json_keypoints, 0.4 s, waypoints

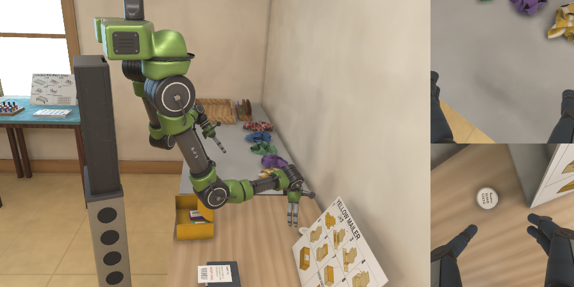R 634 -153 925, 10 -9 -99, -67 -74 0, 85, tips 0 -52 145, 12 51 147, -12 50 147. L 534 515 997, 45 15 -88, 15 -98 -9, 126, tips 0 103 127, 12 -100 130, -12 -103 128. Base. Camera -129 -1091 1739, 35 85 -39, 93 -37 3
{"right": {"points": [622.0, -142.2, 1043.6, 669.3, -114.0, 924.6, 598.3, -192.0, 924.7], "thumb": [0.0, -51.9, 145.3], "index": [11.5, 50.9, 147.0], "middle": [-11.5, 50.4, 146.7]}, "left": {"points": [479.3, 497.3, 1102.4, 544.9, 443.0, 990.7, 522.9, 586.9, 1003.4], "thumb": [0.0, 102.7, 126.9], "index": [11.5, -100.3, 129.9], "middle": [-11.5, -102.5, 128.4]}, "base": [0.0, 0.0, 0.000]}

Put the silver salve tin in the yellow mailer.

{"right": {"points": [679.9, -140.8, 1036.8, 729.5, -119.2, 917.3, 644.4, -182.2, 917.5], "thumb": [0.0, -52.1, 145.3], "index": [11.5, 51.3, 147.0], "middle": [-11.5, 50.8, 146.7]}, "left": {"points": [479.3, 497.3, 1102.2, 545.1, 443.1, 990.5, 523.0, 587.0, 1003.3], "thumb": [0.0, 102.4, 126.3], "index": [11.5, -102.9, 128.5], "middle": [-11.5, -102.2, 127.8]}, "base": [0.0, 0.1, 0.000]}
